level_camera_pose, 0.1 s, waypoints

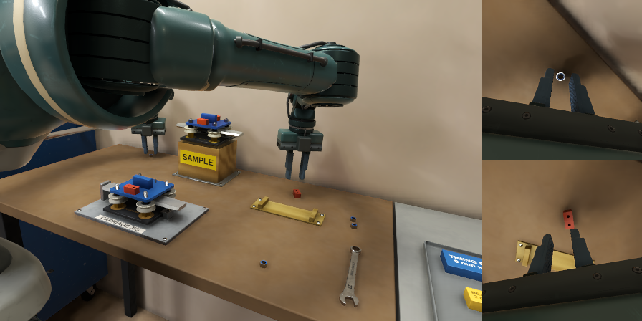R 166 297 793, -1 100 0, 99 1 11, 27. L -305 340 1075, -2 98 20, 100 0 10, 24. Base. Camera 365, 2 32 95, 100 -6 0
R541574448499600500599501511027 L424585519498598520600500510024 B500500500

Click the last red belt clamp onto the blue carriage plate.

R545581450500600500599500510027 B499500500
